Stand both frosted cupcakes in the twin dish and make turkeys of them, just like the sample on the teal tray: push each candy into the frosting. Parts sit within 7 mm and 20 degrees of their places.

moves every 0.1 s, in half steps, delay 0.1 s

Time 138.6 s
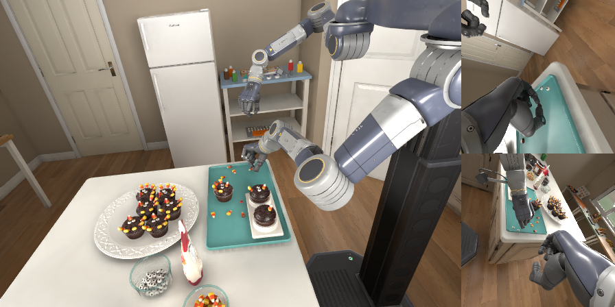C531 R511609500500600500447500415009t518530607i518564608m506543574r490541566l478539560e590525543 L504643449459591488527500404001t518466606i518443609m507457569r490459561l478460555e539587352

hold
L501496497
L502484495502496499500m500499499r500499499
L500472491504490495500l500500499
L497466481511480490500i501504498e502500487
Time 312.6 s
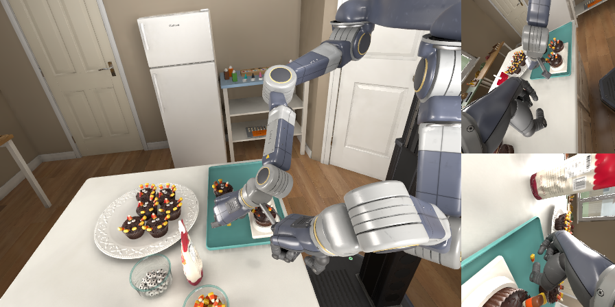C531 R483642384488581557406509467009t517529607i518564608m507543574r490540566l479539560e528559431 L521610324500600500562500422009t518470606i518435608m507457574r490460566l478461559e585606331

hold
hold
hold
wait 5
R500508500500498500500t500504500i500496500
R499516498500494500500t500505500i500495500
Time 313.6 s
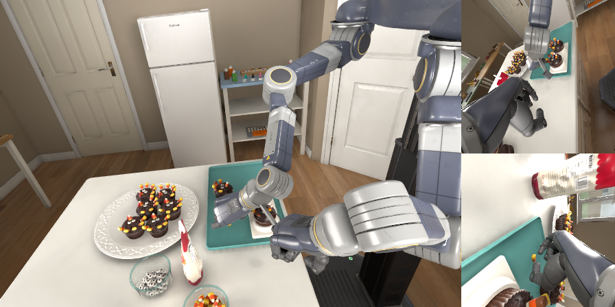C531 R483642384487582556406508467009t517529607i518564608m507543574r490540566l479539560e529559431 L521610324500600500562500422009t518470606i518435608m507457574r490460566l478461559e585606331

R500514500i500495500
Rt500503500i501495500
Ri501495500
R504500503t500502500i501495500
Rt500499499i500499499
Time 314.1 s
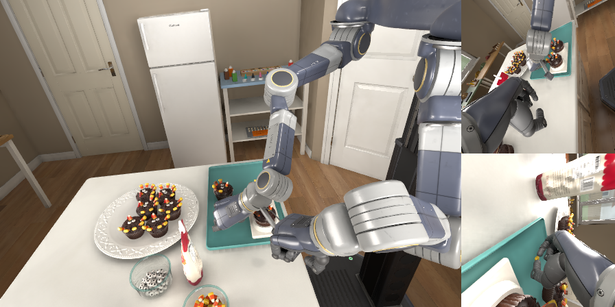C531 R482645383486582556407508465001t517534607i519557608m507543574r490540566l479539560e529560431 L521610324500600500562500422009t518470606i518435608m507457574r490460566l478461559e585606331

Rt501500498i500499498m500500497r500501498l500501498
R504500503t501503498i500497498r500500497l501500497
R504496503m500500497
R504488503m500500497r500500497l500500498e497488495
R502482504l500501498
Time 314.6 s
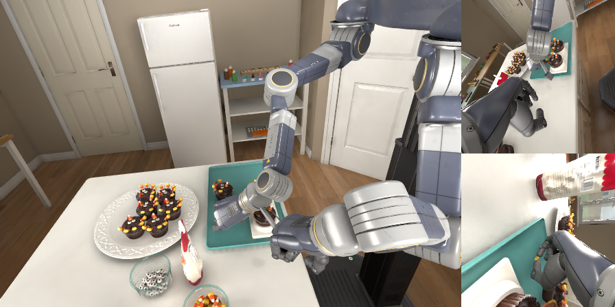C531 R483644383486582556407509465002t518533607i518557608m507544571r490540563l479539557e529559431 L521610324500600500562500422009t518470606i518435608m507457574r490460566l478461559e585606331

R501486502m500500498
Rr500501499
hold
hold
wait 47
R504480503498500501500
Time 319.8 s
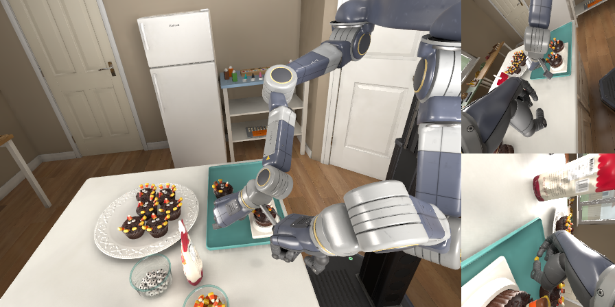C531 R482642383486582556407509465002t518533607i518557608m507544569r490541561l479540555e528558431 L521610324500600500562500422009t518470606i518435608m507457574r490460566l478461559e585606331

R507462501496498500500
R512442496487498500500
R520430494480498501500
R530422489470496502500e469442552
R541424483459494503500e471448560
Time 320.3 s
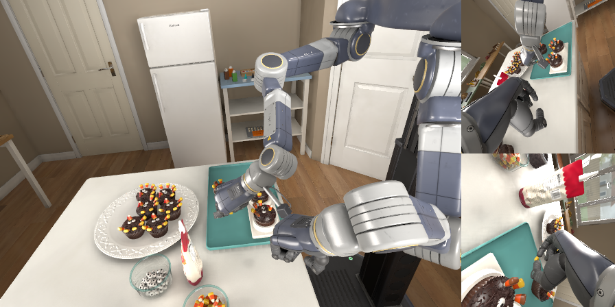C531 R486627380484589542408502461002t518533607i518557608m507544569r490541561l479540555e521546441 L521610324500600500562500422009t518470606i518435608m507457574r490460566l478461559e585606331

R551436480451496505500e477464559
R556454478445498506500e483484558
R558478477444500509500e490510541
R559502478442504510500m500500499e494534532
R555526485448506509500r500500499l500500499
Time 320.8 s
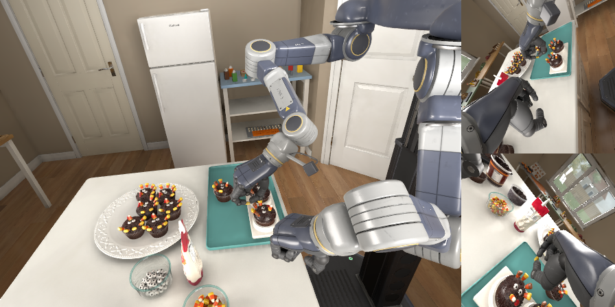C531 R500618372476597494409476466002t518534607i518557608m507544569r490541561l479540555e517545454 L521610324500600500562500422009t518470606i518435608m507457574r490460566l478461559e585606330

R545538492456506507500
R533542503469504505500
R522538511481502503500
R512528514e505522506
R505520513e504510503
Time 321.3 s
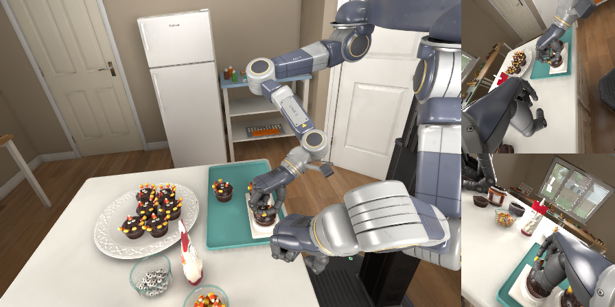C531 R508628372472592471409465476002t518534607i518557608m507544568r490541560l478540554e518558458 L521610324500600500562500422009t518470606i518435608m507457574r490460566l478461559e585606330

R502510508e501502502
hold
hold
Ri500498499
Rt500501500i500499500
R502498504t500499500i500501500
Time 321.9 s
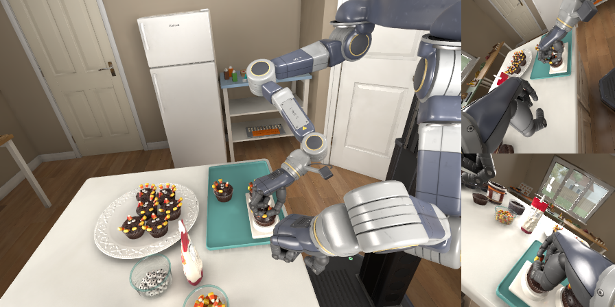C531 R508629372472592471409465476002t518534607i518557608m507544568r490541560l478540554e519558458 L521610324500600500562500422009t518470606i518435608m507457574r490460566l478461559e585606331

Rt500498500i500502500
Rt500496500i500503500
Rt500495500i499504500
Rt500497500i499506500m500500502r500500502l500500502
Rt500499500m500500504l500499503
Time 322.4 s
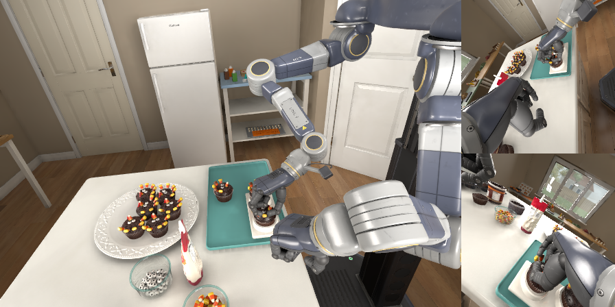C531 R508629373472592472409465476008t518529607i518561608m507544568r490541560l478540554e519558458 L521610324500600500562500422009t518470606i518435608m507457574r490460566l478461559e585606331

Rt500501500m500500505l500499504
R503498501r500500502l501499503
R502496499m499500503
R504496498r500500502l500500501
R508498498r499500502l500500501
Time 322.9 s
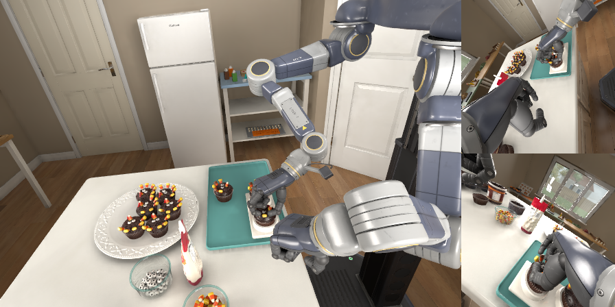C531 R508629372472592472409465476009t518530607i517565608m506543573r490541563l479539559e519558458 L521610324500600500562500422009t518470606i518435608m507457574r490460566l478461559e585606331

R514500497
R521500496r500500502
R517502498r500499501
R508504503r500499501
R501504506
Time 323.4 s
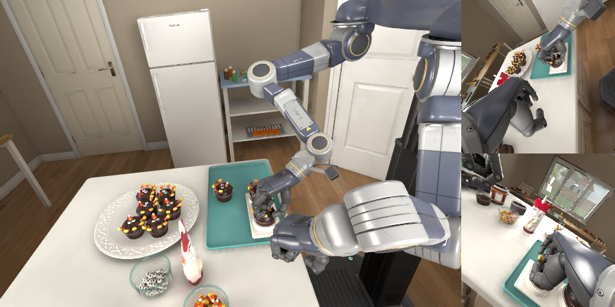C531 R511629371472592471409465476009t518530607i518565608m506543574r490540566l479539560e519560456 L521610324500600500562500422009t518470606i518435608m507457574r490460566l478461559e585606331

R498504505
R498502505
R498502505
hold
R502500504
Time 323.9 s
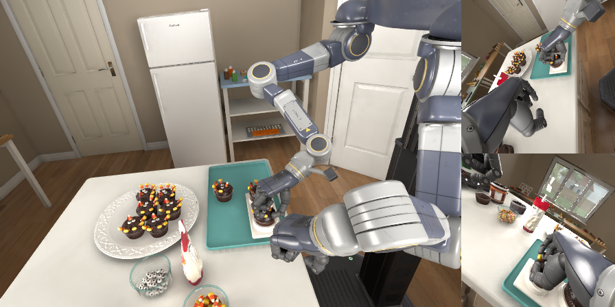C531 R510630372472592472409465476009t518530607i518565608m506543574r490540566l479539560e519560457 L521610324500600500562500422009t518470606i518435608m507457574r490460566l478461559e585606331

hold
hold
hold
hold
hold
hold
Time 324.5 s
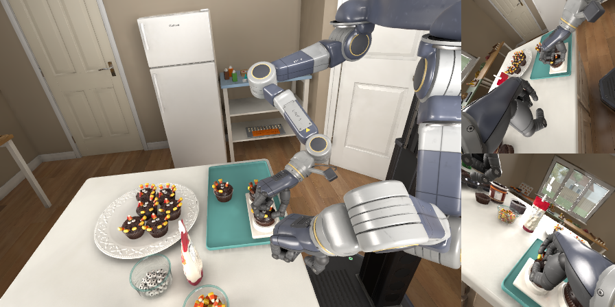C531 R510630372472592472409465476009t518530607i518565608m506543574r490540566l479539560e519560457 L521610324500600500562500422009t518470606i518435608m507457574r490460566l478461559e585606331

hold
hold
hold
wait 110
R499484494498500501500e498488492
R498466492496500502500e496480493
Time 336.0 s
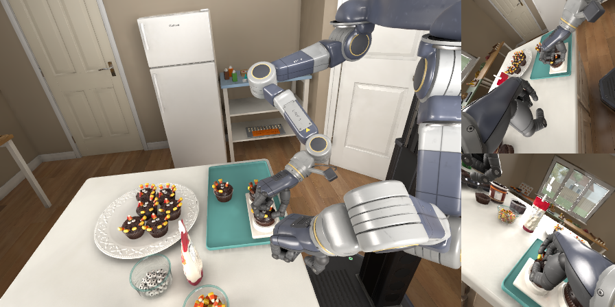C531 R510629371472591471409465477009t518530607i518565608m506543574r490540566l479539560e519559457 L521610324500600500562500422009t518470606i518435608m507457574r490460566l478461559e585606331

R499450512494502505500e490474516
R499444541489502508500e490482546
R498458578480504513500e491490577
R498484605476506515500e498502591
R498512600478504514500e510524587
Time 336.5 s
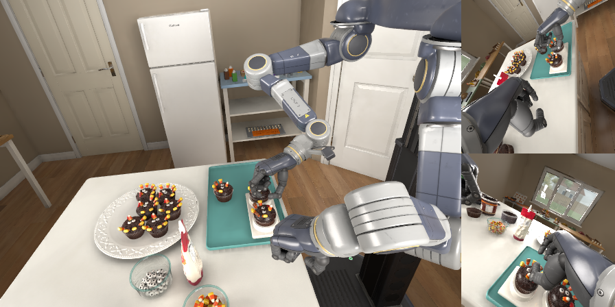C531 R509618385463584460412454485009t518530607i518565608m506543574r490540566l479539560e517555471 L521610324500600500562500422009t518470606i518435608m507457574r490460566l478461559e585606331

R497534576483504511500e522552581
R495542543490502507500e527562560
R495540516e524552537
R495530503e519538519
R496520500500502500500e515526510
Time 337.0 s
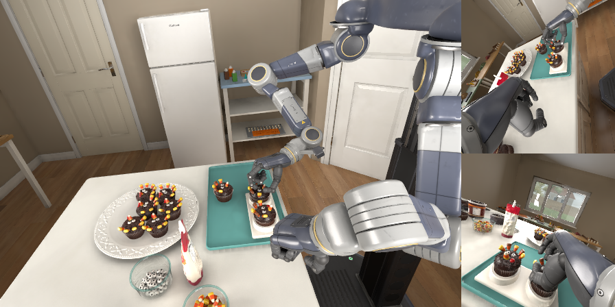C531 R507628395458578454415448490009t518530607i518565608m506543574r490540566l479539560e523568485 L521610324500600500562500422009t518470606i518435608m507457574r490460566l478461559e585606330

R498510501
hold
hold
Rt500502500i500498500
Rt500505500i501495500
Ri501495500
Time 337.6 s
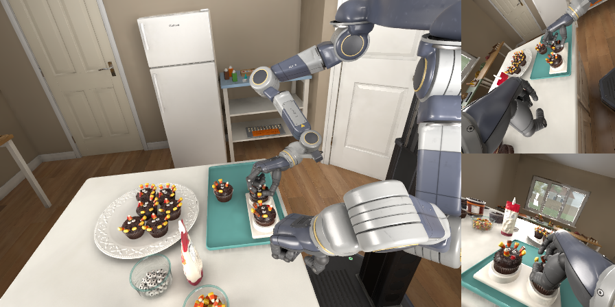C531 R506629395458578454415448491007t518531607i518563608m506543574r490540566l479539560e524570485 L521610324500600500562500422009t518470606i518435608m507457574r490460566l478461559e585606331

Ri501494500
Ri500494500
Rt500501500i500494500
Rt500502500i500494500
Rt500503500i501494499
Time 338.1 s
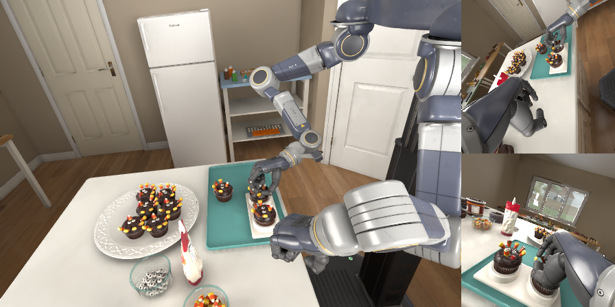C531 R506629395458578454415448491000t518535607i519555609m506543574r490540566l479539560e524570485 L521610324500600500562500422009t518470606i518435608m507457574r490460566l478461559e585606331

hold
Rt500503500
Rt500504499
Rt500504500
Rt500505500
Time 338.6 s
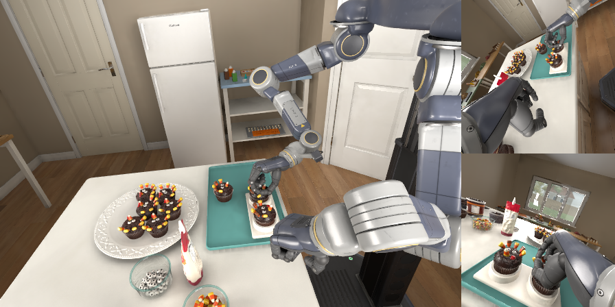C531 R506629395458578454415448491000t517539607i519552608m506543574r490540566l479539560e524570485 L521610324500600500562500422009t518470606i518435608m507457574r490460566l478461559e585606331

Rt500502498i500497498r500500499
Rt500502498m500500497r500500498l500501498
Rr500500497l501500497
Rm500500497r500500497
Rm500500497l501500498
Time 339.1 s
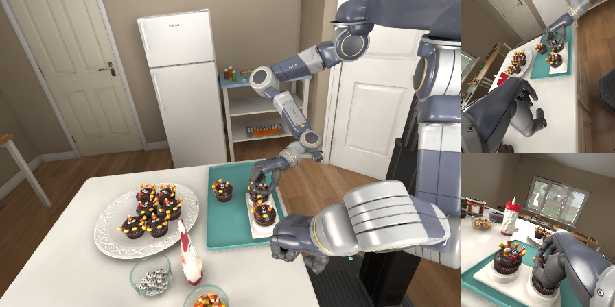C531 R506629395458578454415448491000t517540606i519551608m506543571r490540563l479539557e524570485 L521610324500600500562500422009t518470606i518435608m507457574r490460566l478461559e585606331

Rr500501498l500501498
hold
hold
Rm500500499r500501499
R503498501
R504494503
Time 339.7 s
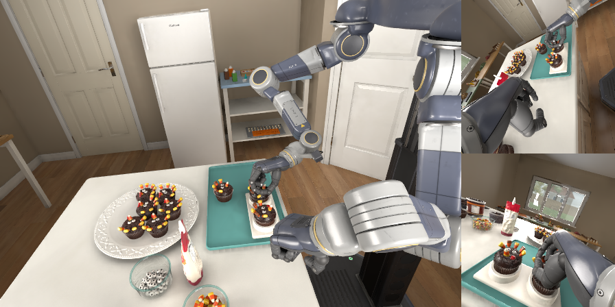C531 R506629395457578454415448491000t517540606i519551608m506543568r490541561l479540555e524570485 L521610324500600500562500422009t518470606i518435608m507457574r490460566l478461559e585606331

R506488503
R505486504
R505486504
R504490503
hold
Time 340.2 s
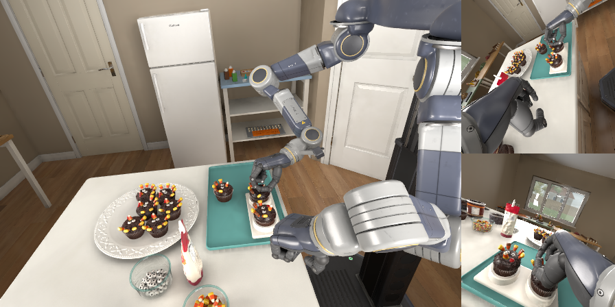C531 R507626396458578454415448491000t517540606i519551608m506543568r490541561l479540555e524569486 L521610324500600500562500422009t518470606i518435608m507457574r490460566l478461559e585606331

R503498501
hold
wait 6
Ri501498499
Rt501502499
hold
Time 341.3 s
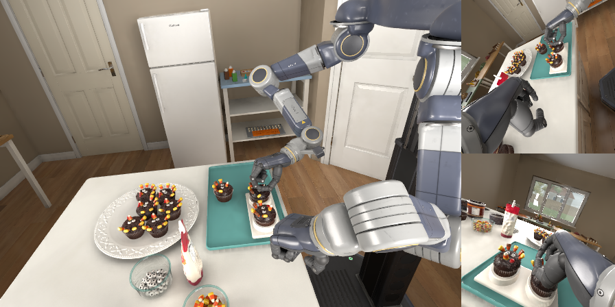C531 R507626395458578454415448491000t517540606i520551608m506543568r490541561l479540555e524569486 L521610324500600500562500422009t518470606i518435608m507457574r490460566l478461559e585606331

hold
hold
Rt500501499
hold
Ri500499499
hold
Ri500499499
Rt500502499
hold
hold
Ri500498499
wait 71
Ri500499499
hold
hold
hold
hold
hold
hold
hold
hold
Ri500498499
hold
hold
hold
hold
hold
hold
hold
hold
hold
hold
hold
hold
hold
hold
hold
hold
hold
hold
hold
hold
hold
hold
hold
hold
hold
hold
hold
hold
hold
hold
hold
hold
hold
hold
hold
hold
hold
hold
hold
hold
hold
hold
hold
hold
hold
hold
hold
hold
R503492501503494494500t500501499i500499500
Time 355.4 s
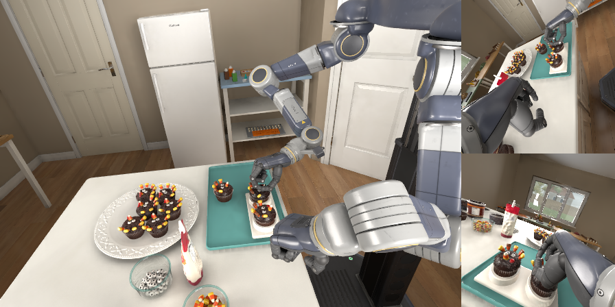C531 R507626395458578454415448491000t517539606i519551607m506543568r490541561l479540555e524569486 L521610324500600500562500422009t518470606i518435608m507457574r490460566l478461559e585606331

R502486499509486486500t500496500i499505500m500500502r500500502l500500502
R498488496518478475500t500491501i499511500m500501504r500500503e477422517
R495496496526472464500t500490501i498513501m500501504e474398507
R495500491531468459500i499509501m500501503r500500502l500500502
R494502489533466460500t500497500m500500502r500500502e480366461 Le499498498
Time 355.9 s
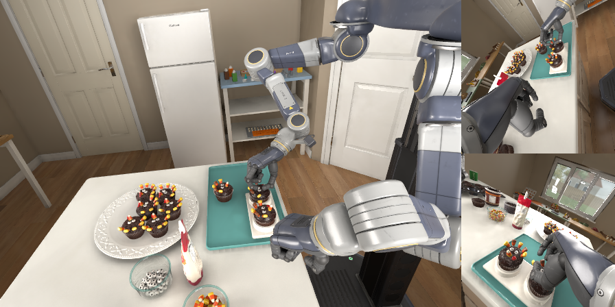C531 R507625394488593465410475465009t517530607i518564608m506544572r490541564l478540557e518548488 L521610324500600500562500422009t518470606i518435608m507457574r490460566l478461559e585606330

R496500488531470464500
R500500491527478470500m500499501r500499501e499376417
R502504495523482475500m500500501r500499501l501499501e511390404
R498506496520484478500m500500501
R497510499518488482500e522442412
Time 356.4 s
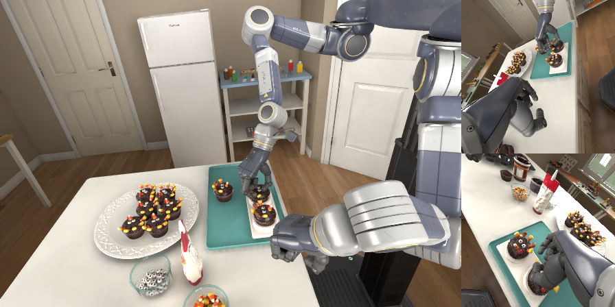C531 R507627393520598490418511443010t517529607i518565608m506544574r490540566l479539559e519516466 L521610324500600500562500422009t518470606i518435608m507457574r490460566l478461559e585606330

R498512501511492487500e514476445
R501516506505496493500e501502481
R501516511e493516504
R503512510
hold
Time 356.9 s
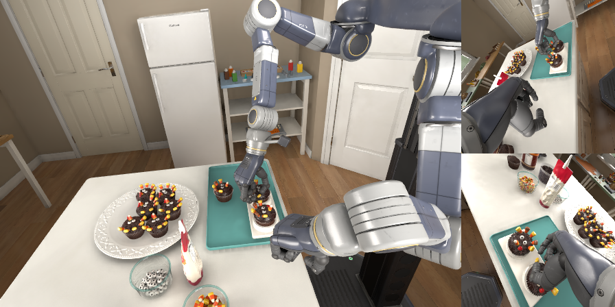C531 R507631394526597496421519441010t517529607i518565608m506544574r490540566l479539559e520515460 L521610324500600500562500422009t518470606i518435608m507457574r490460566l478461559e585606331

hold
hold
hold
hold
hold
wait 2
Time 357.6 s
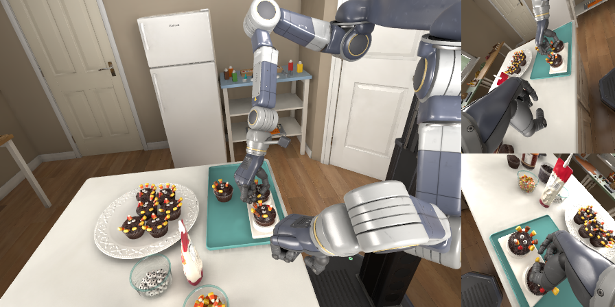C531 R507631394526597496421519441010t517529607i518565608m506544574r490540566l479539559e520516460 L521610324500600500562500422009t518470606i518435608m507457574r490460566l478461559e585606331

hold
Rt500504500i500496500
R504500503t500505500i500495500
Re496512509
Ri501495500
Ri501495500
Rt500501500i501495500
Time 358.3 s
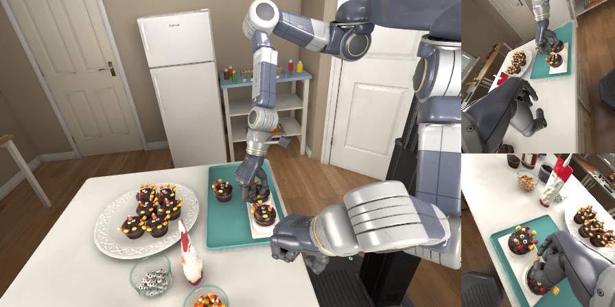C531 R507631394526597496421519441002t517534607i519558609m506544574r490540566l479539559e519517462 L521610324500600500562500422009t518470606i518435608m507457574r490460566l478461559e585606330

Rt500498499i500499499
Rt501501498i500498498m500500499r500500499l500500499
Rm500500497r500500497l500500498
Rt500503499i500498499l500500497
Rm500500497r500500497
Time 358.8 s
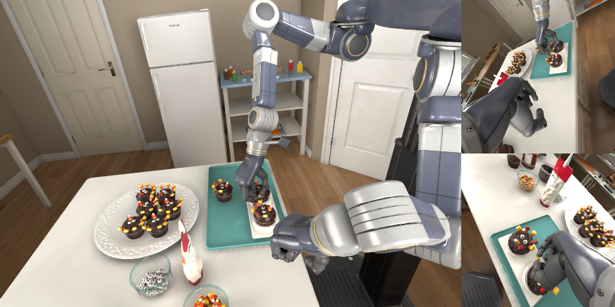C531 R507631394526597496421519441002t518534606i518557608m506544572r490540564l479539557e519517462 L521610324500600500562500422009t518470606i518435608m507457574r490460566l478461559e585606330

Rm500500497r500501498l500501498
Rm500500497r500501498
hold
hold
R502498504e497506508
